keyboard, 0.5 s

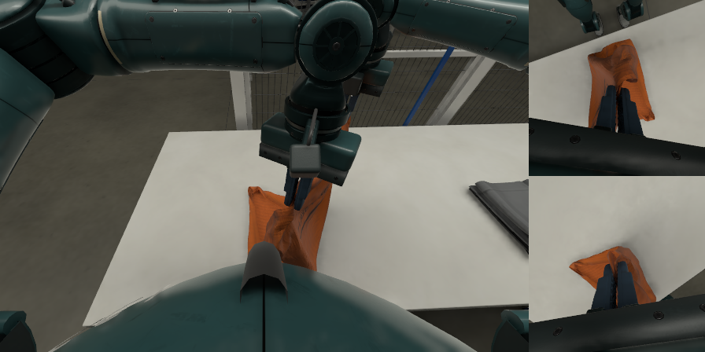R 188 260 431, 6 99 13, 87 1 -48, 5. L 48 260 186, -6 99 -12, -88 1 48, 5. Base. Head 0 48. Camera 1422, 0 74 67, 100 0 0

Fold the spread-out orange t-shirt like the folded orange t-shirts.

R> a40 r14 w22 i1 q9 l1 x3 L> d5 r13 w2 k1 q10 j1 z2
